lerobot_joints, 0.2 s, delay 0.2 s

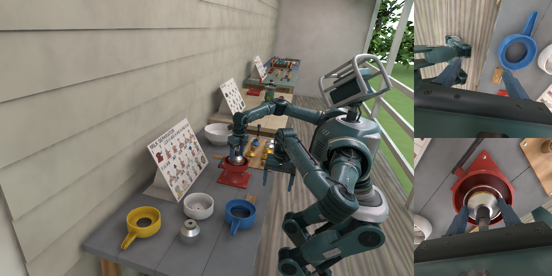R joints 98 8 -97 73 -81 87 93, 509 6 857, 1 0 -100, -49 -87 0, 61. L joints 97 84 -74 139 108 -104 -31, 273 302 922, 1 -1 -100, 100 2 1, 85. Torso joints 261. Base. Camera 245 1236 1497, 30 -86 -40, -94 -35 4
{"right_j1.pos": 98.3, "right_j2.pos": 8.1, "right_j3.pos": -97.2, "right_j4.pos": 72.5, "right_j5.pos": -80.9, "right_j6.pos": 86.7, "right_j7.pos": 93.0, "right_grip.pos": 55, "left_j1.pos": 97.1, "left_j2.pos": 84.1, "left_j3.pos": -73.7, "left_j4.pos": 138.8, "left_j5.pos": 108.4, "left_j6.pos": -104.1, "left_j7.pos": -31.4, "left_grip.pos": 77, "t1.pos": 261.1, "forward.pos": 0.0, "left.pos": 0.0, "turn_left.pos": 0.0}

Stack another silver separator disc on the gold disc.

{"right_j1.pos": 98.1, "right_j2.pos": 8.1, "right_j3.pos": -97.3, "right_j4.pos": 72.6, "right_j5.pos": -81.0, "right_j6.pos": 86.5, "right_j7.pos": 93.1, "right_grip.pos": 65, "left_j1.pos": 97.1, "left_j2.pos": 84.1, "left_j3.pos": -73.7, "left_j4.pos": 138.8, "left_j5.pos": 108.4, "left_j6.pos": -104.1, "left_j7.pos": -31.4, "left_grip.pos": 77, "t1.pos": 261.1, "forward.pos": -0.1, "left.pos": 0.0, "turn_left.pos": 0.0}
